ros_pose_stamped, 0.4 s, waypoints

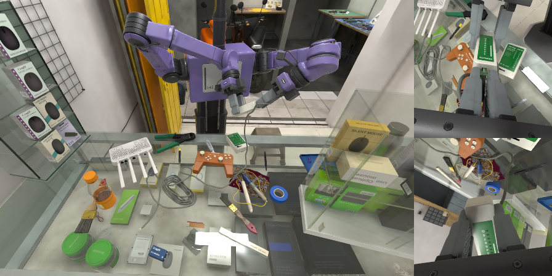R 438 -14 1198, 75 5 -65, -43 79 -44, 31. L 489 46 1255, -29 -58 -76, -42 79 -44, 11. Base. Camera 1011 -256 1608, -73 15 -67, 20 98 -1
right_pose: {position: {x: 0.4381, y: -0.0144, z: 1.1976}, orientation: {x: -0.304, y: 0.857, z: -0.114, w: 0.400}}
right_gripper: {position: 0.0306}
left_pose: {position: {x: 0.4895, y: 0.0462, z: 1.2551}, orientation: {x: 0.167, y: -0.924, z: 0.276, w: 0.205}}
left_gripper: {position: 0.0105}
base: {forward: 0.0000, left: 0.0000, turn_left: 0.000}

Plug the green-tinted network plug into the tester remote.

right_pose: {position: {x: 0.4382, y: -0.0137, z: 1.2001}, orientation: {x: -0.303, y: 0.856, z: -0.116, w: 0.402}}
right_gripper: {position: 0.0003}
left_pose: {position: {x: 0.4820, y: 0.0361, z: 1.2452}, orientation: {x: 0.168, y: -0.923, z: 0.275, w: 0.210}}
left_gripper: {position: 0.0005}
base: {forward: 0.0000, left: 0.0000, turn_left: -0.001}
